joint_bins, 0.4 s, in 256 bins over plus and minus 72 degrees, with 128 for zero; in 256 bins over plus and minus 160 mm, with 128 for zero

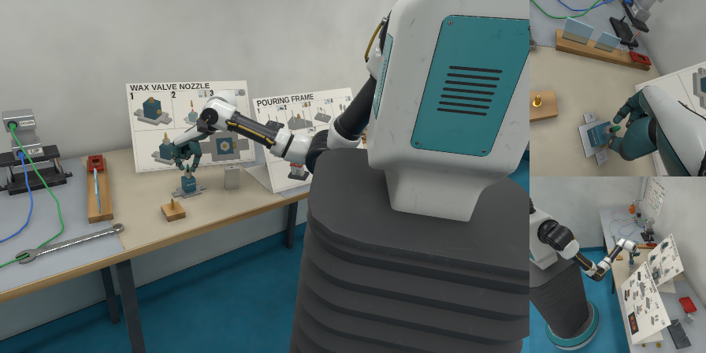R joints 17 16 92 16 -72 0, 534 -326 907, 0 0 -100, 100 1 0, 8, tips 15 31 123, 16 64 125, 6 43 74, -10 40 66, -21 39 60. Torso joints 436. Base. Camera 130 533 1382, 17 -87 -47, -97 -22 5

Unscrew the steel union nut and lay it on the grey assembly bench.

128 123 124 113 131 143 41 128 128 128 128 129 128 128 128 128 128 128 128 128 128 128 128 128 128 128
